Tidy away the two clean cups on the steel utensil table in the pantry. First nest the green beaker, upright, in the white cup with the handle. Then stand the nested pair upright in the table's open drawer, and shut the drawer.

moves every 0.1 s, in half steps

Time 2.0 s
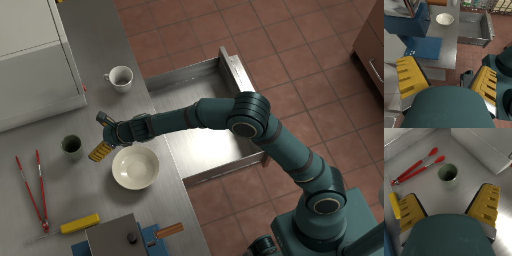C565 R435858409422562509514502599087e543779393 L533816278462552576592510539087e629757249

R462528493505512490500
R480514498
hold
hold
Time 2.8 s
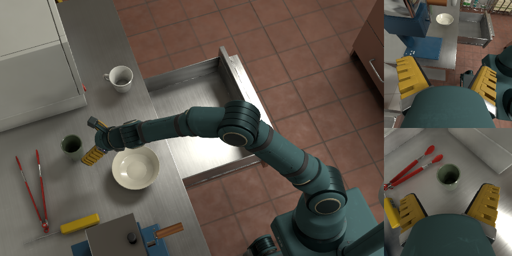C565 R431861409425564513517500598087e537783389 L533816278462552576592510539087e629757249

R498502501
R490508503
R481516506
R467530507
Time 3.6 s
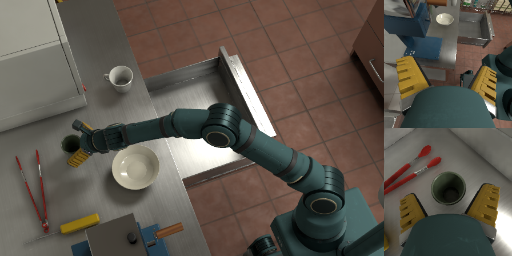C565 R417873411425565513518500598087e528799395 L533816278462552576592510539087e629757249

R475520505
R487508503
R496502501
hold
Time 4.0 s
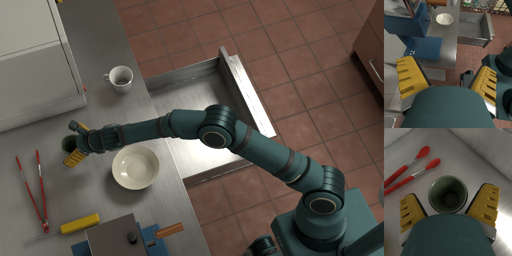C565 R415875412425564513517500598087e526804397 L533816278462552576592510539087e629757249

R502500499500500500460
R500500500500500500460
R500500500500500500460
hold
hold
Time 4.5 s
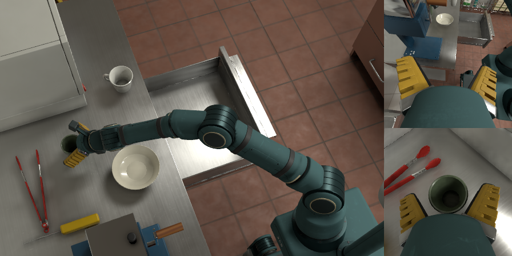C565 R415875412425564513518500598087e526804397 L533816278462552576592510539087e629757249

hold
hold
R500500500500500500460
hold
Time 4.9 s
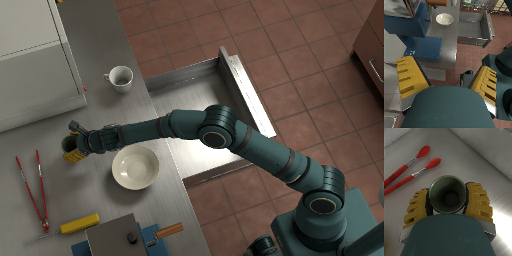C565 R415875412425565513517500598059e526804397 L533816278462552576592510539087e629757249

hold
hold
hold
R500488500
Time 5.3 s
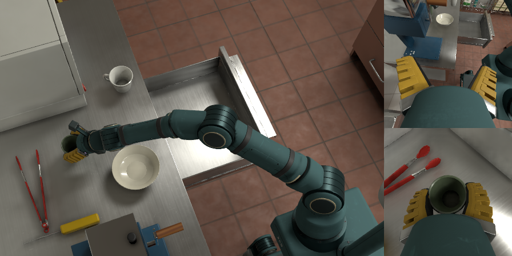C565 R415875412425565513517500598059e526804397 L533816278462552576592510539087e629757249

R500476500500502500500
R501454502500504500500
R504434507500506500500
R515424527500508500500
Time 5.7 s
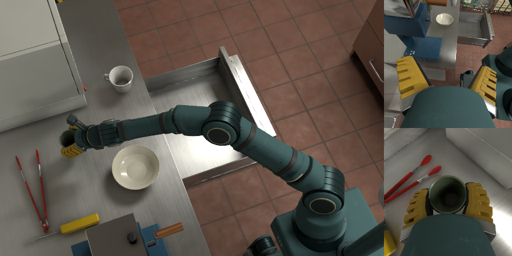C565 R415864413425565516521500598059e529800397 L533816278462552576592510539087e629757249

R527430550500512500500
R538450570500514500500
R544474583500514500500
R545486587500514500500e529478522
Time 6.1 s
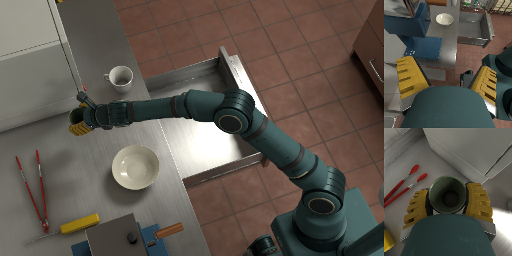C565 R424855429427564524531500595059e536792402 L533816278462552576592510539087e629757249

R547490589500514500500e527482522
R547490589500516500500
R549490592500516500500
R549494589500514500500
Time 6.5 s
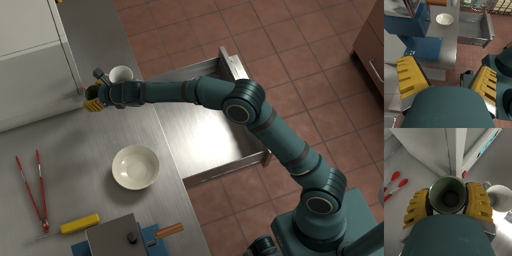C565 R434853448430564532541500591059e542789408 L533816278462552576592510539087e629757249

R548498591500514500500
R548500591500514500500
R547502586500514500500
R542504577500512500500
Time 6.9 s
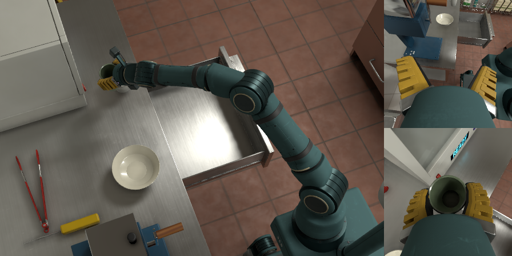C565 R445853467434564539551500586059e547789415 L533816278462552576592510539087e629757249

R536504564500510500500
R526504546500508500500
R514502525
R505500512502502499500
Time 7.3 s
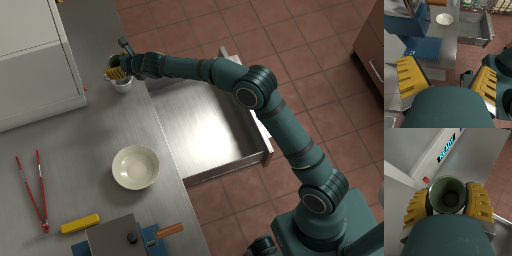C565 R450854476436564542554500584059e550790419 L533816278462552576592510539087e629757249

R502500506
hold
hold
R502510499
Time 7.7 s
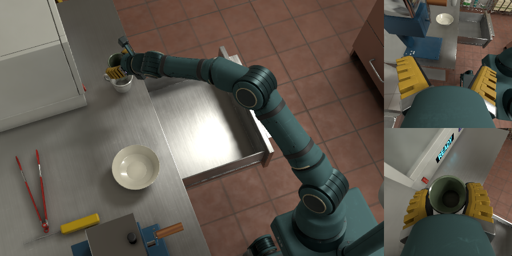C565 R450854477436564542555499584059e550790419 L533816278462552576592510539087e629757249

R500524500
R500542500
R499552498
R499548498
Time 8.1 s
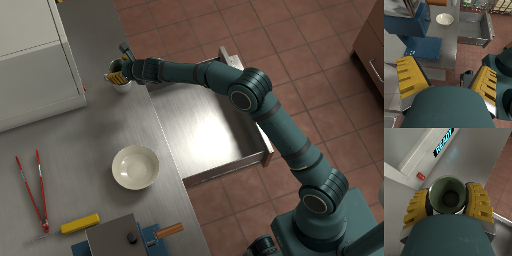C565 R450864477436565542555500584059e547793419 L533816278462552576592510539087e629757249

R500538500
R500526500
R501518502
R500508500
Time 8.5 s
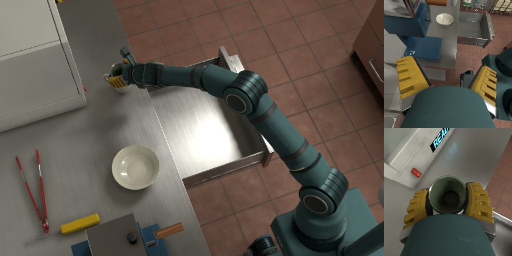C565 R450869477436565542555499584059e544796419 L533816278462552576592510539087e629757249

hold
hold
R500500500498500501525
hold
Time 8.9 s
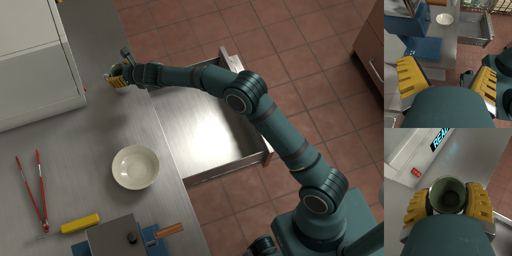C565 R450869477436564542555500584059e544796419 L533816278462552576592510539087e629757249

hold
hold
hold
hold
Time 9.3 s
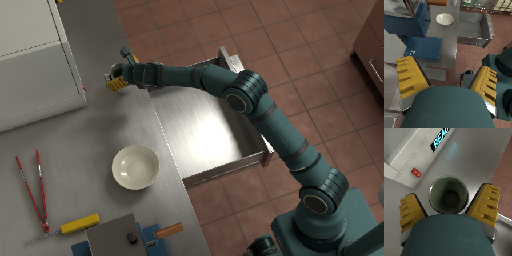C565 R450869477436564542555500584087e544796419 L533816278462552576592510539087e629757249

R502506499501500502500
R504510499504498505500
R506520498506492508500
R509532498509488514500
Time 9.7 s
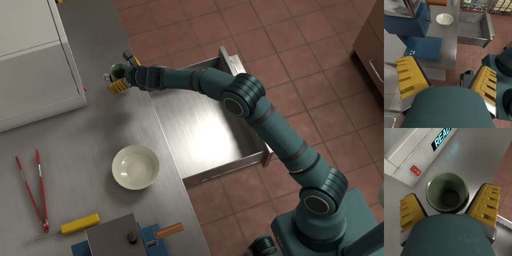C565 R451872476431560541551500586087e543796417 L533816278462552576592510539087e629757249

R504542499510486518500
R494542502510486518500e475534498
R490538506507488515500e483538511
R489528509505492512500
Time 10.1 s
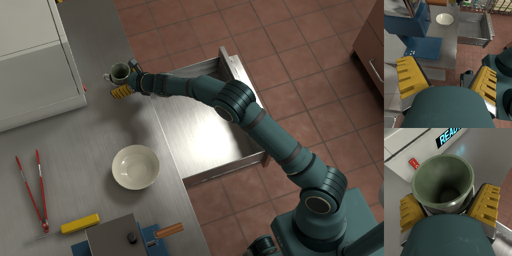C565 R449881477421549538543500590087e537802415 L533816278462552576592510539087e629757249

R494516505502494506500
R497510503501498502460
R497506503500500500460
R498502501500500500460
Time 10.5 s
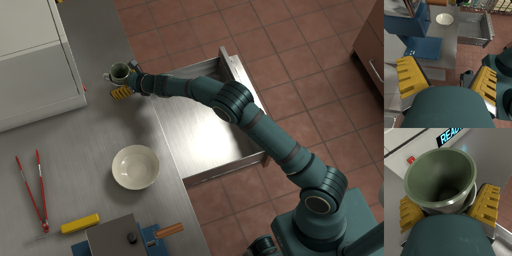C565 R449882478420547537542500591085e536805416 L533816278462552576592510539087e629757249

hold
R500498500500500500490
R499498498500500500490
R500498500500500500490
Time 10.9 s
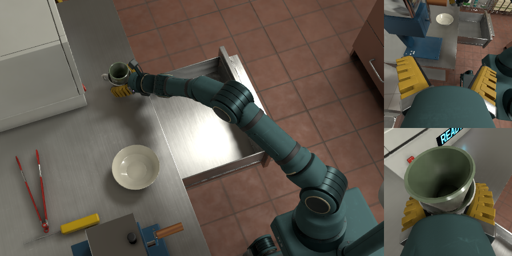C565 R449882477420547537541500591070e536805416 L533816278462552576592510539087e629757249

R500498500500500500490
hold
hold
hold
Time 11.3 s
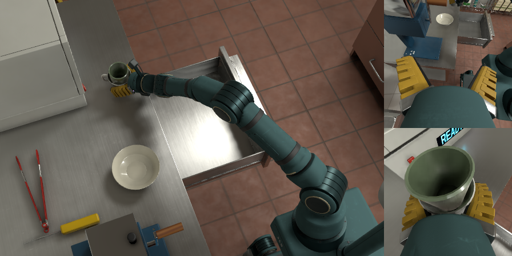C565 R449882477420547537541500591069e536805416 L533816278462552576592510539087e629757249

hold
hold
R500490500
R503478500
R513458502
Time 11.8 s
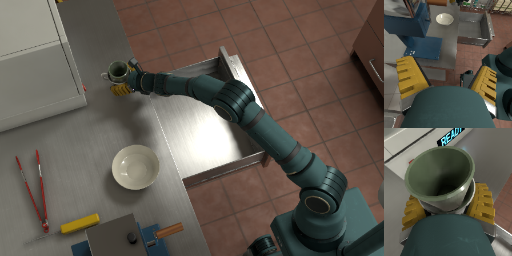C565 R449879478420547537541500591069e537804416 L533816278462552576592510539087e629757249

R529446507
R557450515501502502500
R583464521
R599480521500502500500
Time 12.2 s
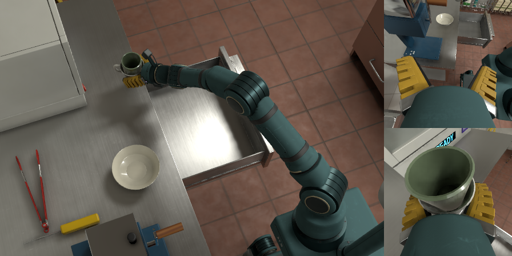C565 R463870481420546538543500590069e545793416 L533816278462552576592510539087e629757249

R606490517499504498500
R605502506
R602516500500502500500
R587544494500502500500
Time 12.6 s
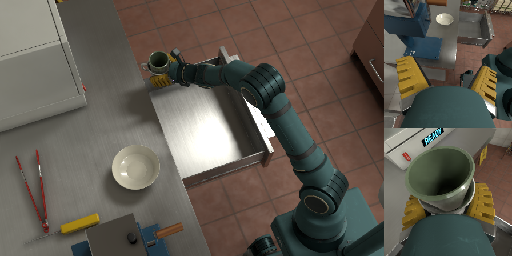C565 R485872482421547540545500589069e554784417 L533816278462552576592510539087e629757249

R570570496500502500500
R547592497500502500500
R527600498500502500500
R514606498
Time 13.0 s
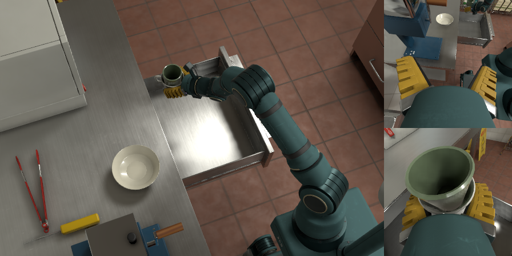C565 R494892481422547540546500589069e549794422 L533816278462552576592510539087e629757249

R504604499
R502602499
R503602500500502500500
R502586499
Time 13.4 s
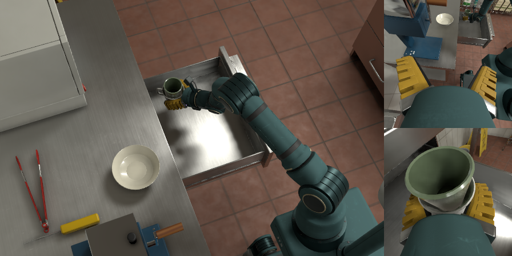C565 R495915481422547541546500589069e542812427 L533816278462552576592510539087e629757249

R502572499
R502548499
R502528499
R502510499
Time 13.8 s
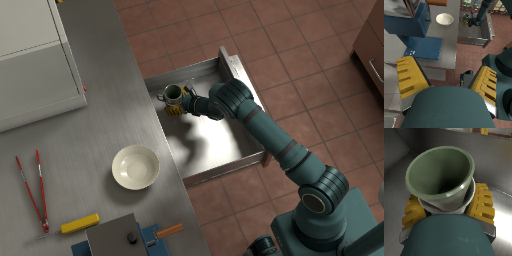C565 R495924481422547541547500588069e539823429 L533816278462552576592510539087e629757249

hold
hold
R500502500
R500506500
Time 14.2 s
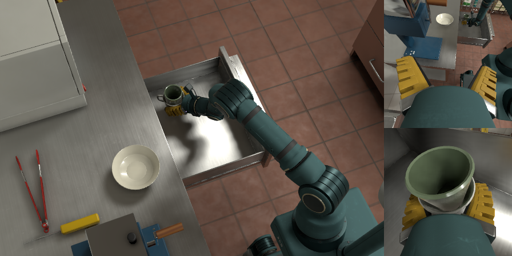C565 R495925481422547541547500588069e539823429 L533816278462552576592510539087e629757249

R500510500
R500510500
R500510500
R502506499
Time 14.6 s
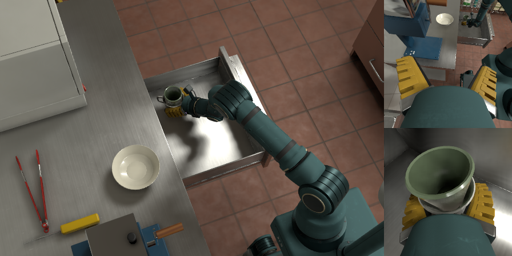C565 R495927481422547541547500588069e539826429 L533816278462552576592510539087e629757249

R502502499
hold
hold
R500502500500500500515
hold
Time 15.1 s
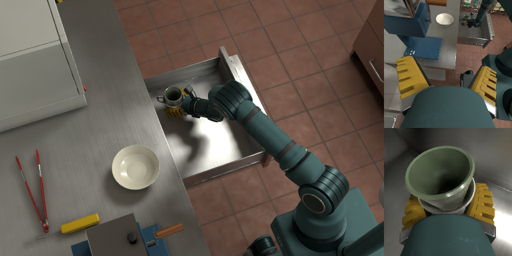C565 R495927481422547541547500588069e539826429 L533816278462552576592510539087e629757249

R500502500
hold
hold
hold
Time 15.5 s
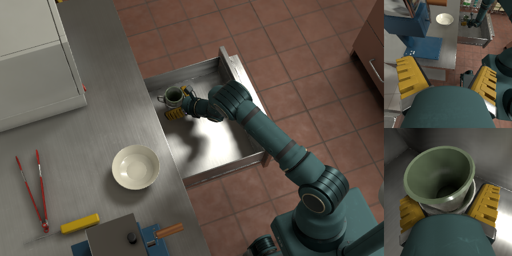C565 R495928481422547541547500588087e539826429 L533816278462552576592510539087e629757249

R503496497
R510490494
R524476488
R539458480
